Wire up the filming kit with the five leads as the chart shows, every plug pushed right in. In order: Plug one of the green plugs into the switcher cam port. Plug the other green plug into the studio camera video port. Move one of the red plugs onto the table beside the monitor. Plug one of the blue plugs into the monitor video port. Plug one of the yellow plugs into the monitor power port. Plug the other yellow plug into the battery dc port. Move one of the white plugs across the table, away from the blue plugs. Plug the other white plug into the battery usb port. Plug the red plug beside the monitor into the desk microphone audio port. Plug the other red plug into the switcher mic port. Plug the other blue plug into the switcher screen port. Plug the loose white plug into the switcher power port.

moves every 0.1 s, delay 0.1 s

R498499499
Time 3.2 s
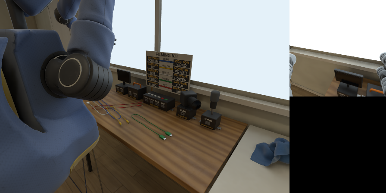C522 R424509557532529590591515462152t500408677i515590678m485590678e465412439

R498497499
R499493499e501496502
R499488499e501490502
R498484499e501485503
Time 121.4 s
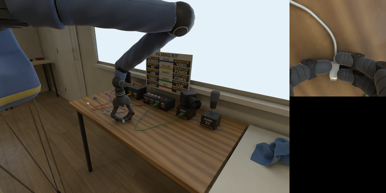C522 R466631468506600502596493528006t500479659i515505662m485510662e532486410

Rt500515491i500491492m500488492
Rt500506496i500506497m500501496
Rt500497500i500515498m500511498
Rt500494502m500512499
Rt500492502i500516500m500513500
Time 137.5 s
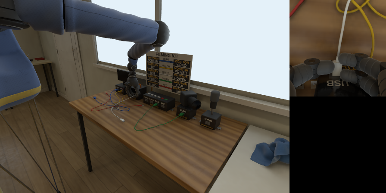C522 R475624551498599512427491568010t500482658i515513660m485516660e515499448

R499497501t500492500i500511500m500509500
Rt500497499i500505500m500508501
Rt500500499m500507501
R499497501m500506501
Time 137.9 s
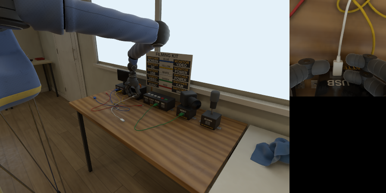C522 R476624551498599512427491567025t500475658i515523660m485522659e515499447

R498493500
R497488499m500504501
R493481495m500502501
R489474490502499501500m500499501
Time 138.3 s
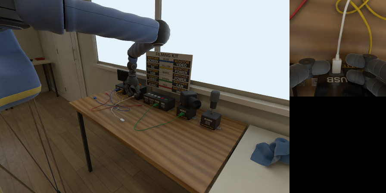C522 R474620550498599512427490568027t500476658i515523660m485527660e516497447

R483466486508495501500m500497500e517487473
R476464487514491501500m500496499e521489463
R465472501520486502500e518501463
R457485517525481502500m500498500e513515467
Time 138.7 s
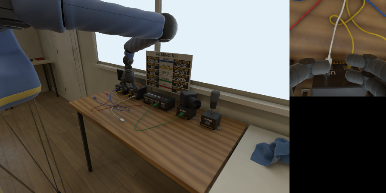C522 R464606548494595530419477554025t500476658i515523660m485524660e523493433

R454495527528476501500e508524472
R455500531529473498500e504531477
R456501533528473496500e499530488
R456502533524473494500e493525504
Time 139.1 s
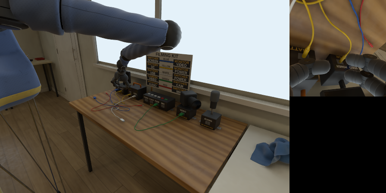C522 R445605562479578559406468509024t500476658i515523660m485523660e524503427

R455501534517474490500e486512526
R455502535509475486500e478503545
R459501533500477483500e472503552
R464503528493480482500e466501557
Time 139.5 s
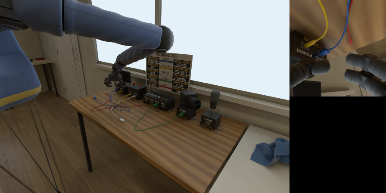C522 R427606577471575559406487469024t500476658i515523660m485523660e515505444

R468503524489482482500e460490563
R475506519487483483500e456479565
R481510515486484483500
R483512514486485483500
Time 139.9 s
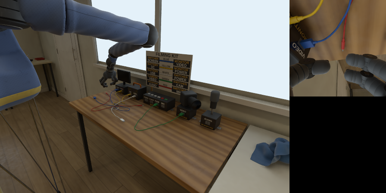C522 R416611585478590538416502446024t500476658i515523660m485523660e498499470

R486513510484486484500
R492515506483487485500
R495515504483489486500
R497512502485491488500
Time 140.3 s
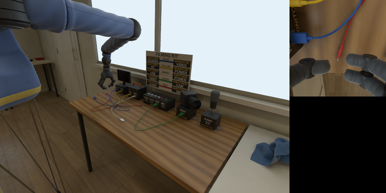C522 R412618588494599509431502428024t500476658i515523660m485523660e474492492

R498507501488493491500
R500503500493497494500
hold
hold
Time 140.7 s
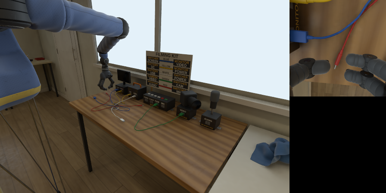C522 R413620588500600501434500425024t500476658i515523660m485523660e461491500

R499499499
hold
hold
R498499500
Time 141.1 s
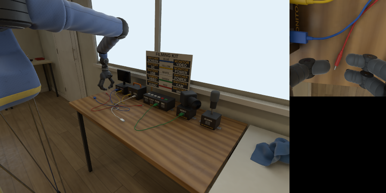C522 R413620588500600501434500425024t500476658i515523660m485523660e461491500

hold
R498499499
hold
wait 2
R499503499
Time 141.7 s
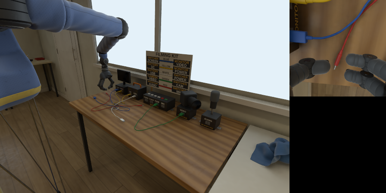C522 R412620588500600501434500425024t500476658i515523660m485523660e461491500

R498508499
R496513498499499500500
R495517497
R496517497
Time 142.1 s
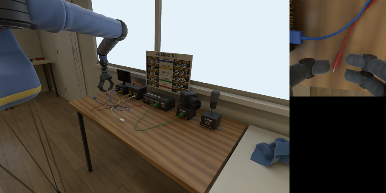C522 R411626588500600499435499424024t500476658i515523660m485523660e459495501

R498515498500500500500
R499512499
R499510499
R499506500
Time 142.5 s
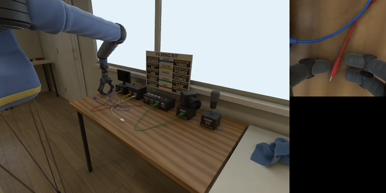C522 R411632587500600499435499424024t500476658i515523660m485523660e457499501

R499503500
hold
Ri500501501
Rt500499501m500501501
hold
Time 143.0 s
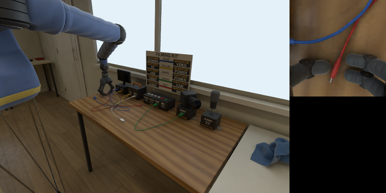C522 R411633587499600499435499424024t500476658i515523659m485523660e457500501

hold
R499503499
R499504499t500503501i500497501m500497501
Rt500504501i500496501m500496501
Rm500495501
Rt500503500i500496500m500495500
Rt500503501i500496501m500495501
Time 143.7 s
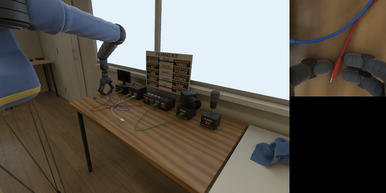C522 R411633588500600499435499424016t500480658i515519659m485518660e457500501

Ri500496501m500496501
Rt500503501i500496501m500496501
Rt500503500i500496500m500495500
Rt500503500i500496500m500495500
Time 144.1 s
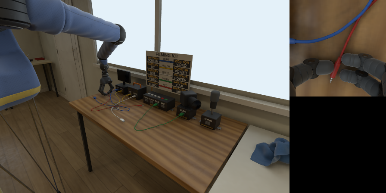C522 R411633588500600500435499424008t500483658i515514659m485513660e457500501

Rt500503501i500496501m500496501
Rt500498501i500499501m500496501
R499504498t500501500i500499500m500499500
Rt500503499i500498499m500498499
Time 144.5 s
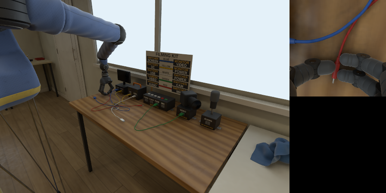C522 R411633587499600500435499424004t500484658i515512659m485509659e457500501

hold
hold
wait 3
R499503498
R499500498e497499501
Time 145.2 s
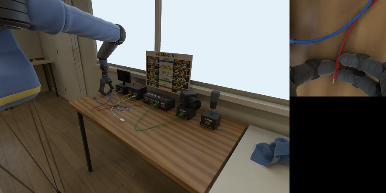C522 R411633588500600500435499424003t500485657i515512659m485510659e457500501

R498494497
R496484495500500500500
R494473493502500501500
R494462489506501504500t500503499i500498500m500497499
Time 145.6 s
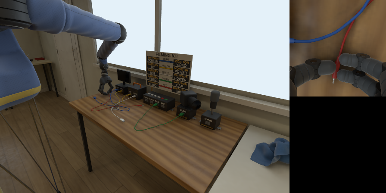C522 R410629587499600500435500424003t500485658i515512659m485510659e461495500

R497457485511503507500i500497499e553481471
R503461480513504509500t500504498m500496499e560480463
R507468475513504510500t500505497i500496498e560489457
R508472474513504510500m500495498e559498451
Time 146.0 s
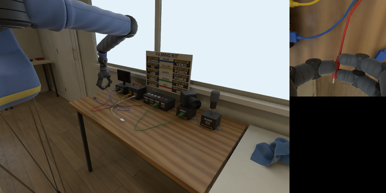C522 R410612580490598517431506428002t500486658i515511659m485509660e485487485

R512477471513504510500t500506497i500496498e558505445
R516483467513505509500i500496498m500494497e556510440
R520488464513505509500t500507496i500495498e553513435
R521490463513505509500e549516431
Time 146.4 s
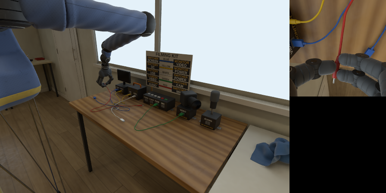C522 R416603567481591537425511434001t500486658i515511659m485509660e508489460

R523490462512506509500t500508495m500493496
R525490459511507508500t500509495i500494497m500492496
R527489457511507507500
R527490456511508507500e531512419
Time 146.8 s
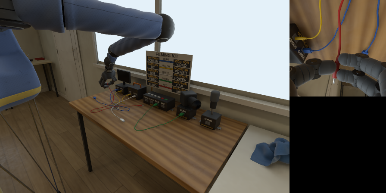C522 R428598548475579556417513445001t500486659i515510660m485509660e525495429

R531490453508509507500e526505419
R536489448505511506500t500510494i500493496m500491495e521501417
R540490445503512504500e517497416
R546494445501513503500t500511493i500492495m500490494e512493417
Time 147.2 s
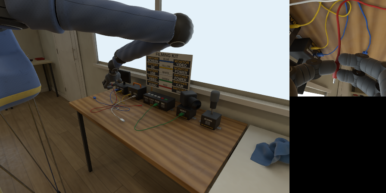C522 R440594529478573565410510458001t500486659i515510660m485509660e534495395

R553497445500515502500e506491417
R558500445500516501500e501488417
R560501445500516500500t500512492i500491495m500489494
R561501445499516500500
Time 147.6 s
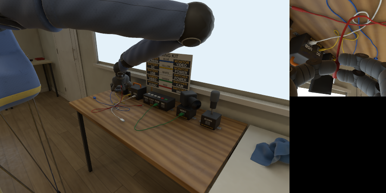C522 R464593505492572569402508480001t500486659i515510660m485509660e534490359

R563501444499517500500t500513492i500490495m500488494
R564501443500518500500
R565502441500518500500t500514491i500490494m500487493
R567502442500518499500
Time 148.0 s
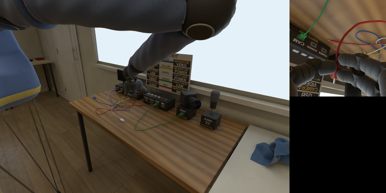C522 R493594480509572568400507505001t500486659i515510660m485509660e527482327

R568502443500518499500t500515490i500489493m500487492e475482441
R570506446500518501500e477485450
R573511450499518502500e481489464
R574515456495517504500e489493480
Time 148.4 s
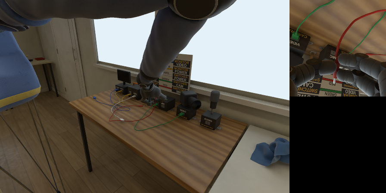C522 R524596456526573564405506531001t500486659i515510660m485509660e517475306

R574518461490516507500e499498496
R571517467485515511500e506502511
R562516472480513514500e515508528
R555514477478511515500
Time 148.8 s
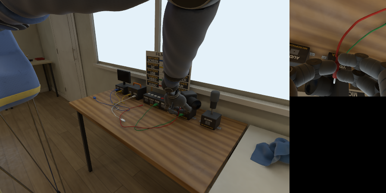C522 R555605438528585545414501551001t500486659i515510660m485509660e518476308

R549515482477510516500
R543518488477508516500
R532521498479506515500
R522524507481505513500
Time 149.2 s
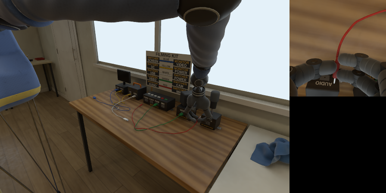C522 R576614429509599514422498562000t500487659i515510660m485509660e528482332

R514523512486503508500
R509518514492501504500
R506511510
R503505507
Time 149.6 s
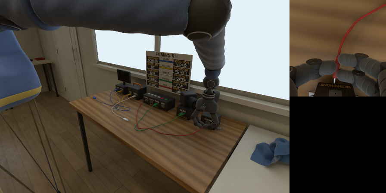C522 R583623433497600499424498565000t500487659i515510660m485509660e533488352

R501501503499500499500
hold
R499498501
hold
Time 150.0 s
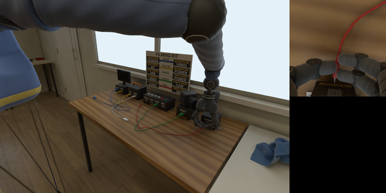C522 R584625435497600497424500565000t500487659i515510660m485509660e534489354

hold
hold
hold
hold
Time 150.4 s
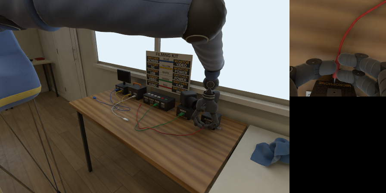C522 R584624435498600497424500565001t500486659i515510660m485509660e534489354

hold
R499497500
R501497502500498500500
R502497504500497500500
R502497504500497500500e501499511
R502497503
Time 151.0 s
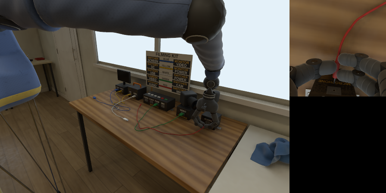C522 R585624436497600497422500563001t500486659i515510660m485509660e534488356

R502497504
R502499503500499500500
R502498503
R502498503
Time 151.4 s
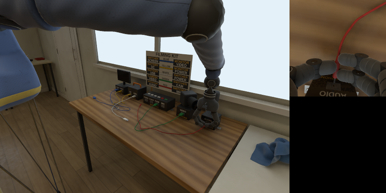C522 R586624438497600497421499562001t500486659i515510660m485509660e534488359

R502498504t500515490m500486491
R502498504
R503498504
R504497505
